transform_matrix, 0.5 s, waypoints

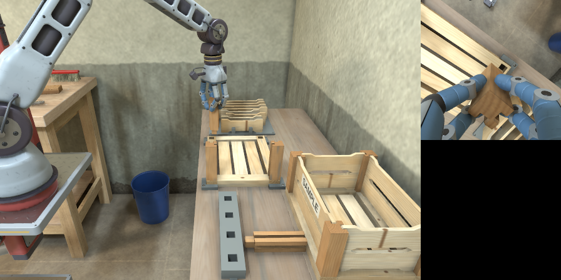R 802 348 157, 2 -1 -100, -60 80 -1, 8, tips 19 -12 145, 18 12 145, -18 11 145, -18 -10 146. Base. Camera 798 -627 522, -1 89 -46, 100 0 -1
matrix: -0.802 -0.597 0.016 0.802 -0.597 0.802 -0.006 0.348 -0.009 -0.014 -1.000 0.157; gripper: 0.008; thumb: 0.019 -0.012 0.145; index: 0.018 0.012 0.145; middle: -0.018 0.011 0.145; ring: -0.018 -0.010 0.146
base: 0.000 0.000 0.000

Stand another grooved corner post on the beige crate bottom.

matrix: -0.712 -0.702 0.016 0.790 -0.703 0.712 -0.003 0.374 -0.009 -0.014 -1.000 0.138; gripper: 0.000; thumb: 0.018 0.001 0.139; index: 0.019 -0.007 0.136; middle: -0.017 -0.007 0.137; ring: -0.017 0.011 0.136
